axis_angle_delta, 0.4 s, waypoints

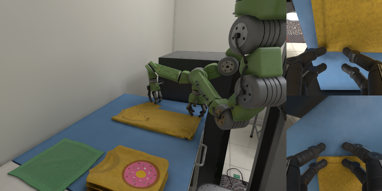R 596 -248 18, -8 -12 -99, -83 56 0, 30, tips 18 -23 146, 18 23 147, -18 23 146, -18 -22 146. L 287 -155 23, -1 -26 -96, 100 -4 0, 29, tips 18 23 147, 18 -23 146, -18 -23 146, -18 23 147. Base. Camera 182 823 488, 40 -85 -35, -90 -43 -1

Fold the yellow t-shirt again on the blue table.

right position: -0.1 0.0 -0.5; rotation: -0.75 0.61 0.27 0.1; gripper: 3.0; thumb: 0.0 0.0 0.0; index: 0.0 0.0 0.0; middle: 0.0 0.1 0.1; ring: 0.0 -0.1 0.0
left position: 0.0 -0.1 -0.2; gripper: 2.9; thumb: 0.0 0.0 0.0; index: 0.0 0.0 0.0; middle: 0.0 0.0 0.0; ring: 0.0 -0.1 0.0
base: 0.0 0.0 0.0
